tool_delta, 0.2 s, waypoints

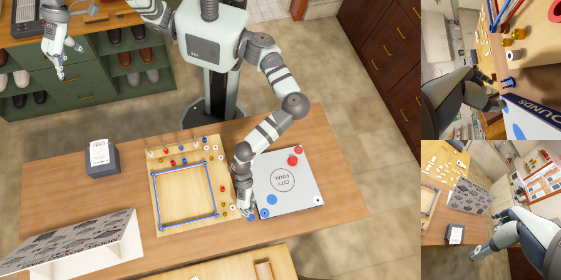R -389 603 496, 0 100 0, -38 0 -92, 61, tips 13 -11 103, 13 89 104, 5 36 63, -8 34 55. L 144 1072 184, 56 79 -26, 43 -1 90, 29, tips 13 -11 105, 13 -68 105, 5 -37 62, -8 -34 55. Base. Camera 1137, -1 92 40, 100 1 0

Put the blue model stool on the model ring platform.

R500500500500500500501t500500500i500500500m500501501r500500500 L528481510505485505502t500501500i500499500m500500501r500500501 B501500500
